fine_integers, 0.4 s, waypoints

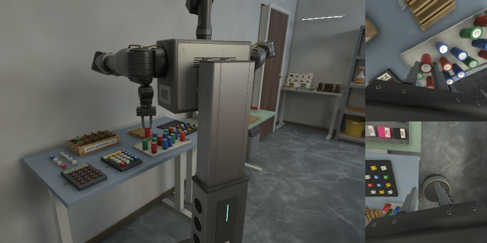R 403 -400 219, 0 1 -100, -78 -63 0, 42. L 451 128 122, 0 -1 -100, -39 -92 0, 32. Base. Camera -767 511 545, 85 -43 -30, -45 -89 1
40307,-39976,21914,-28324,13469,36,4196,45141,12799,12190,30745,-6223,33,3210,0,0,0

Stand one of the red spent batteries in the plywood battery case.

40271,-39961,21912,-28323,13468,28,4196,46206,20243,17482,30745,-6207,-11,1982,2,0,-5
